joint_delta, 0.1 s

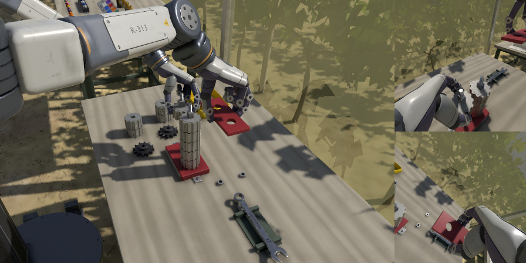R joints 115 73 -121 111 63 -57 44, 551 -392 303, 0 -14 -99, 100 0 0, 45, tips 15 16 124, 23 76 126, 7 76 125, -10 43 56, -22 41 51. L joints 44 6 -59 87 33 -58 58, 544 -167 177, -16 -51 -84, -96 28 1, 50, tips 16 -11 125, 24 -75 125, 6 -76 125, -10 -42 56, -22 -42 51. Torso joints 765. Base. Camera 274 -877 677, 32 73 -61, 92 -40 1

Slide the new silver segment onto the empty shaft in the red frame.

R501500500500501499500485t501521496i499489498m500490497r500500499l501499500 L468498484449483567481485t500472495i499514498m500513497r500499500l500500500 B500500500
